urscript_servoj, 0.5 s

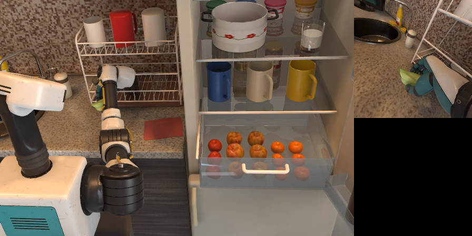R joints 67 -19 50 21 -76 -13, 692 78 98, -7 33 -94, 82 55 13, 38, tips 15 19 124, 21 72 125, 4 72 125, -13 67 121, -28 69 109. Torso joints 302. Camera -552 -412 963, 79 11 -60, 9 -99 -7
servoj([1.1699, -0.3257, 0.8732, 0.3626, -1.3300, -0.2217])
rq_move(154)
set_thumb([0.015, 0.019, 0.124])
set_index([0.021, 0.072, 0.125])
set_middle([0.004, 0.072, 0.125])
set_ring([-0.013, 0.067, 0.121])
set_little([-0.028, 0.069, 0.109])
set_torso([0.302])

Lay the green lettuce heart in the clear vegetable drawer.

servoj([1.0088, -0.2767, 1.2161, 0.4412, -1.5369, -0.1089])
rq_move(194)
set_thumb([0.016, 0.033, 0.122])
set_index([0.021, 0.064, 0.124])
set_middle([0.004, 0.067, 0.124])
set_ring([-0.012, 0.065, 0.121])
